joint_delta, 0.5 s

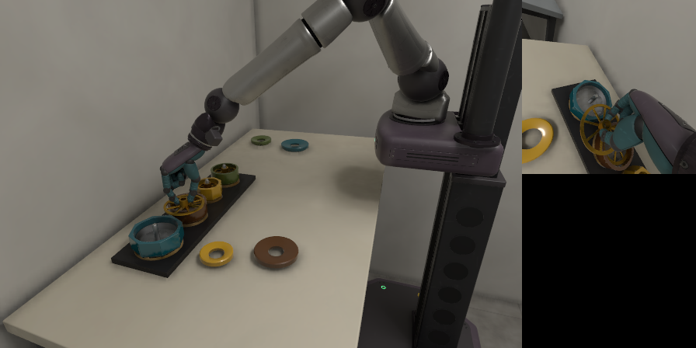R joints -62 56 -35 81 64 21 -39, 556 416 108, 0 0 -100, 84 54 0, 7, tips 15 31 124, 16 62 125, 7 45 63, -10 42 56, -22 42 51. Torso joints 729. Base. Camera 111 988 490, 35 -83 -42, -93 -37 -5

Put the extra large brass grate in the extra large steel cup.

R495623436297439583661493t503513496i501488496m500500500r500501500l501499501 B500500500
